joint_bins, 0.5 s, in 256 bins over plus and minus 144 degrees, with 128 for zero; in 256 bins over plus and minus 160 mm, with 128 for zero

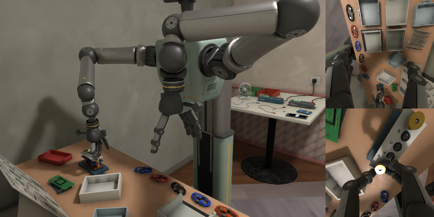R joints 97 40 -124 111 -61 -4 -69, 459 -223 95, -1 -1 -100, -70 -72 1, 16, tips 0 -16 144, 23 13 145, 0 18 147, -23 81 144. L joints 142 60 -127 127 -84 23 -30, 414 323 349, 1 1 -100, 100 0 1, 126, tips 0 76 145, 23 -74 147, 0 -74 147, -23 -74 147. Torso joints 814. Base. Camera 812 806 645, -57 -77 -30, -79 61 -5

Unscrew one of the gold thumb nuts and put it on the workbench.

128 129 128 128 128 128 82 2 128 128 128 128 128 128 128 127 128 128 126 129 128 128 128 128 128 128 128 255 128 128 128 128 128 128 128 128 128 128 128 128 127 128 128 128
